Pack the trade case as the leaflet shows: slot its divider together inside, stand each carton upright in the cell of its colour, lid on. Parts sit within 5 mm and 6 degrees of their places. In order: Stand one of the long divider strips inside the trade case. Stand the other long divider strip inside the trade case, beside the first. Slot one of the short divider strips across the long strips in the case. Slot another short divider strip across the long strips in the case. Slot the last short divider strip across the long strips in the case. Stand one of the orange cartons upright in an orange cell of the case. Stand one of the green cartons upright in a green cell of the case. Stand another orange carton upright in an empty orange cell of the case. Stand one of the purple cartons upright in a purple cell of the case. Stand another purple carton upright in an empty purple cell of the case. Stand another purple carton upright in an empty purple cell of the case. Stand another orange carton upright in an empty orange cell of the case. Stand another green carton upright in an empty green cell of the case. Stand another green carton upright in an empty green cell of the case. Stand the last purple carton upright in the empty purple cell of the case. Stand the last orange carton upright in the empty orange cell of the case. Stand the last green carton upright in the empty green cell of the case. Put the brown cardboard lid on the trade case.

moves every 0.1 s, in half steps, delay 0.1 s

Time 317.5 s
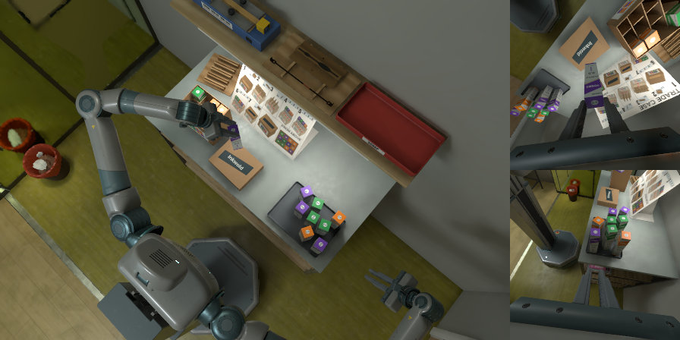C573 R585868256456582537565500576016e556826170 L461842395548587513474500597041e346791398

L429478611500466500500e451516490
L427486612503466500500
L427492612503466500500
L427500612501466502500
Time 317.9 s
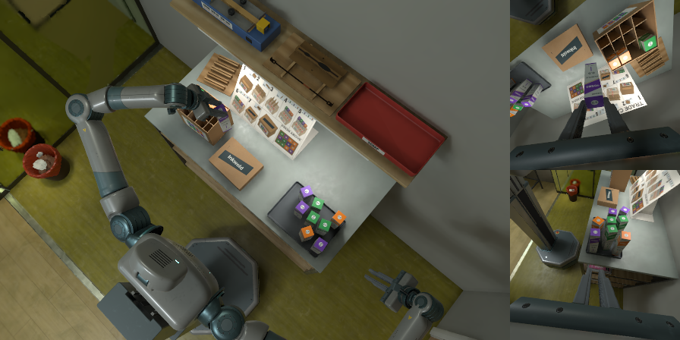C573 R585868257456582537565500576016e556826170 L449838415545587522455500589041e336794395

L427504612500466500500e472518494
L427510612500466500500
L428512609502466499500
L431516604503468500500
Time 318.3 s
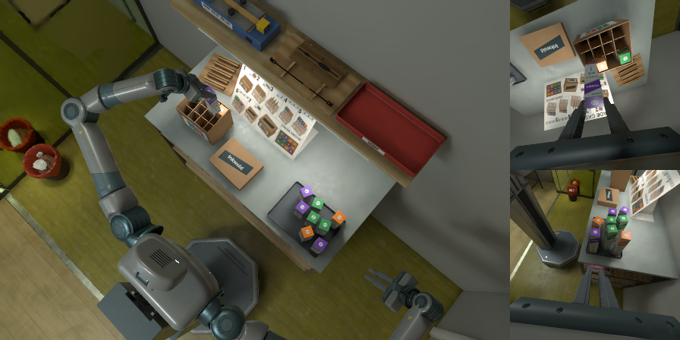C573 R585868257456582537565500576016e556826170 L436840436539587531437500578041e329798394

L437518595503470500500
L452518572501478502500e496510501
L468516547500486500500e501502502
L484510522500492500500
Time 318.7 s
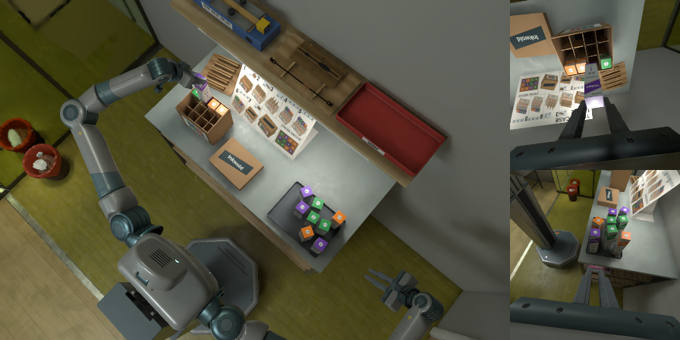C573 R585868257456582537565500576016e556826170 L426843452533587537425500567041e327802394

L492504506
hold
L499496498503500500500
hold
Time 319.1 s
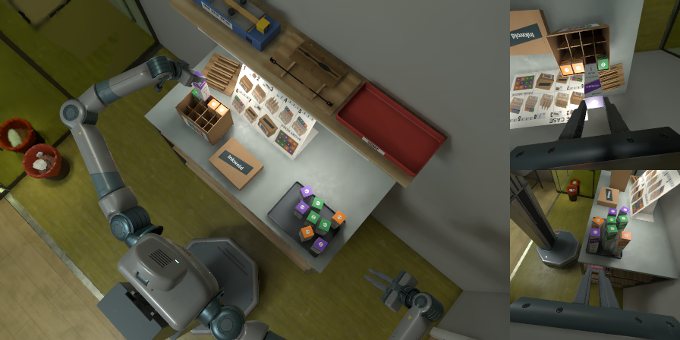C573 R585868257456582537565500576016e556825170 L425844454532587538424500565041e326802394

L499498498
L498500497
L496508495
L498520494
